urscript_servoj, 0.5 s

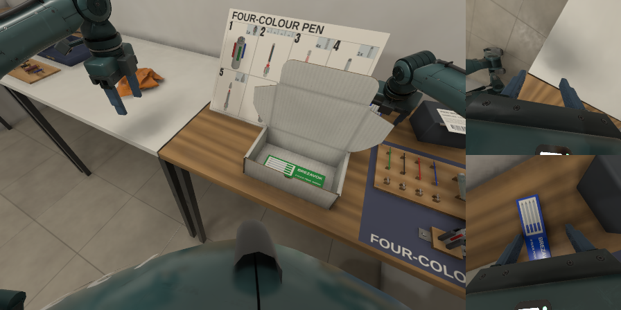R joints 79 37 -82 48 64 -67 49, 676 -414 785, 36 -23 -90, -56 -83 -1, 85. L joints 88 47 -77 79 86 -101 116, 538 305 893, -1 0 -100, 100 -10 -1, 68. Torso joints 275. Base. Camera 107 6 1201, 66 5 -75, 8 -100 0
servoj([1.3772, 0.6481, -1.4364, 0.8373, 1.1186, -1.1719, 0.8582]) # right
rq_move(58) # right
servoj([1.5277, 0.8134, -1.3358, 1.3707, 1.5018, -1.7700, 2.0205]) # left
rq_move(98) # left
set_torso([0.275])
set_base([0.000, 0.000, 0.0000])

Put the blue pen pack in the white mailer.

servoj([1.3743, 0.6481, -1.4358, 0.8376, 1.1168, -1.1685, 0.8591]) # right
rq_move(63) # right
set_base([0.000, 0.000, -0.0001])
